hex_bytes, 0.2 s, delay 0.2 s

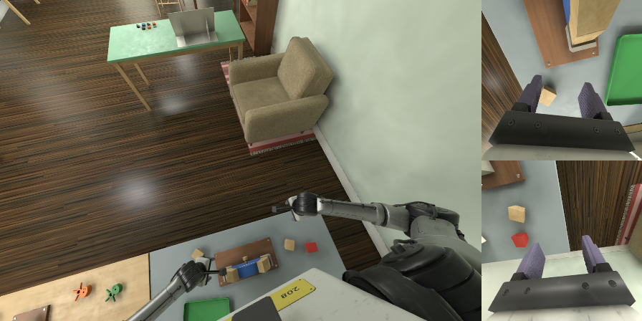R 243 779 95, 0 100 0, -27 0 96, 64. L -148 878 -149, 21 98 -3, -15 1 -99, 64. Base. Camera 1008, 0 91 41, 100 0 0

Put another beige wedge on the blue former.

8008008008008008005096767C28727D77069EA512800800800
